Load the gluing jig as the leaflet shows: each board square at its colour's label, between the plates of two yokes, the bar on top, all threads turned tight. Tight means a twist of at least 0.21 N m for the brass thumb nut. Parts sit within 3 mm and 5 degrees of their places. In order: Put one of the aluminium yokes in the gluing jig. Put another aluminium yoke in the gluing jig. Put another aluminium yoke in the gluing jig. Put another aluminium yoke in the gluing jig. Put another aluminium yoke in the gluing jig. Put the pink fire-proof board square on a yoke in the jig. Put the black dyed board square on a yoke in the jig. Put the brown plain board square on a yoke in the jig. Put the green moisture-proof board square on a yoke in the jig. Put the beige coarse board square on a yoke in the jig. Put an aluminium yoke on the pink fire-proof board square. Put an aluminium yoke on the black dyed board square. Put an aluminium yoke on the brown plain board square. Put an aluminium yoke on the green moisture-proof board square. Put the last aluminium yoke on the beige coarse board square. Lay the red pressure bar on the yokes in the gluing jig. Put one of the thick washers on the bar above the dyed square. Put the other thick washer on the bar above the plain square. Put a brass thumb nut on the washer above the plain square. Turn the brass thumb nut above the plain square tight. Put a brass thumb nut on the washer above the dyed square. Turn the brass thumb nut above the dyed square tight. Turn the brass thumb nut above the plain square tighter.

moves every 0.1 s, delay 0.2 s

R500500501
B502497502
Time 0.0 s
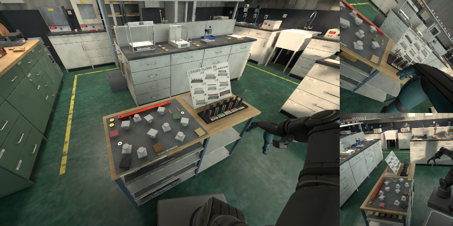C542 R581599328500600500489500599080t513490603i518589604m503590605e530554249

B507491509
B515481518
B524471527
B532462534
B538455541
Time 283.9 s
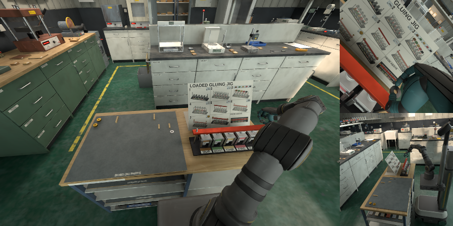C542 R622618364499600500490500599010t513523591i515553592m505538553e567563291

R506499501
R513499502
R521502503
R526506504
R522510503
R516512502
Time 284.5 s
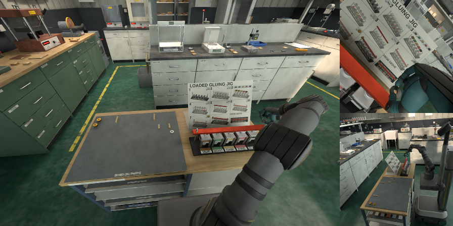C542 R623617362499600500491500600010t513523591i515553592m505538553e566566291

R508509501
R503505501501500499500
hold
R500500500
R500499500
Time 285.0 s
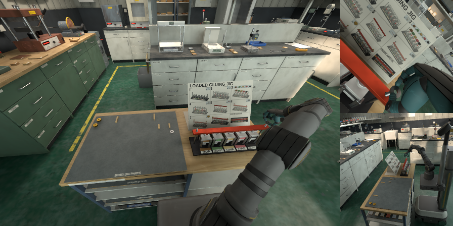C542 R628621362500600500491500600010t513523591i515553592m505538553e569569293

hold
hold
R499500501498500506500
R499500501496500513500
R499501501494500518500
R500501500494500519500
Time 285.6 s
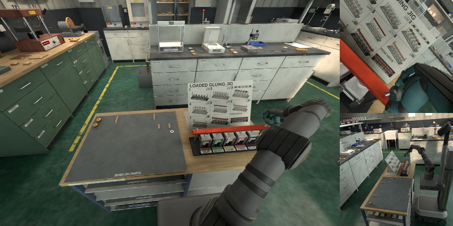C542 R628621362497600500491500600010t513523591i515553592m505538553e571571293

R499500499496500513500
hold
hold
R500500500500500501500
hold
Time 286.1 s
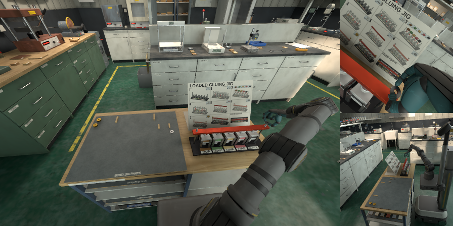C542 R627621362478597494491504599010t513523591i515553592m505538553e577580296

hold
hold
hold
R499502501500501501500
R499504501
R499505501501501502500
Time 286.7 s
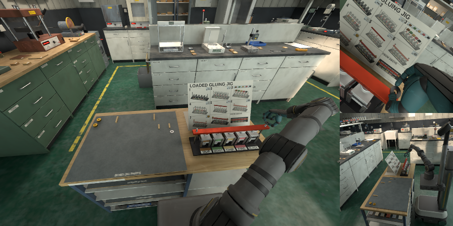C542 R627621362477597494491504600010t513523591i515553592m505538553e578581296

R500505501501500501500
hold
hold
hold
R499500500
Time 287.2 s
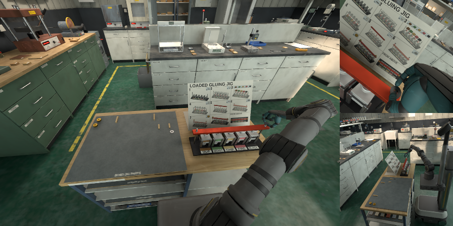C542 R627623362476597495491503600010t513523591i515553591m505538553e578581296

hold
hold
hold
R500504501
R500508501
R500511500
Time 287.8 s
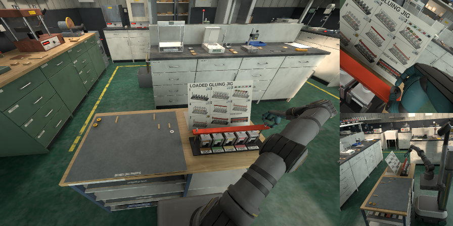C542 R627623362476597495491503600010t513523591i515553591m505538553e578581296

R499511500
R499508500
hold
hold
hold
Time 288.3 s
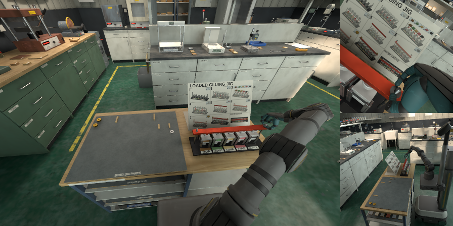C542 R627627362476597495491503600010t513523591i515553591m505538553e578581296

Rt501503499i501498499
Rt500500501i500499500
Rt500499500i500501500
Rt499498500i499502500
Rt499497500i499503500
Rt499496501i499504500
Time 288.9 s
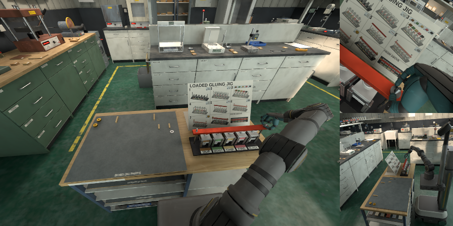C542 R627627362476597495491503600011t513522591i515553592m505538553e578581296

Rt500494500i499508500m500499504
Rm500498506
Rt501498499m500498506
Rm500500505
R500494500m500500504
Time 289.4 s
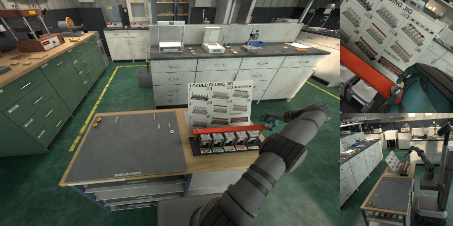C542 R627627362476597495491503600020t512516591i514562592m505536557e578581296

R500485500
R494475502m500500502
R484466504500502499500
R469466509500505498500
R454472512500510495500
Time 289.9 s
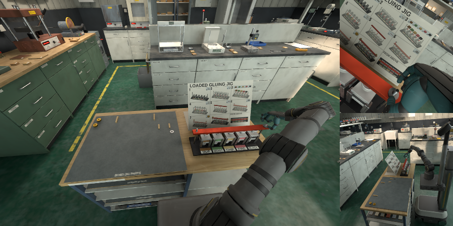C542 R625621363476597495492503600021t513516591i513563592m505536562e577579295

R443481515500514493500
R438488515501517492500
R437493514501518491500
R438496514500519491500
R438498515499519490500
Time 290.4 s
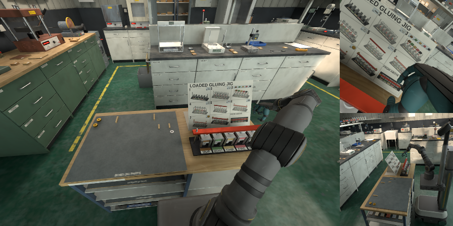C542 R607613368483599499508502600021t513516591i513563592m505536562e555559289

R438499516498520491500
R438501517499518491500
R440504516499516493500
R448508514499511495500
R460512511499507497500
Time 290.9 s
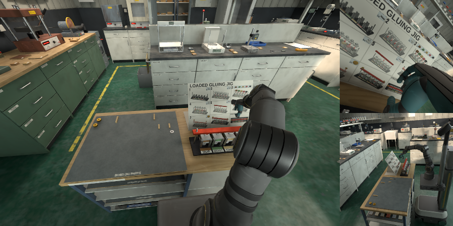C542 R586613376496600500533501594021t513516591i513563592m505536562e545553282

R475511507
R488508504
hold
hold
hold
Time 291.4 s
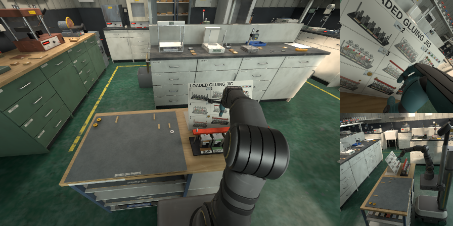C542 R572617380500600500541500591021t513516591i513563592m505536562e542553282

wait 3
R501500500
hold
hold
R501500500 B500503500
B501513500
B503527500
B504541500
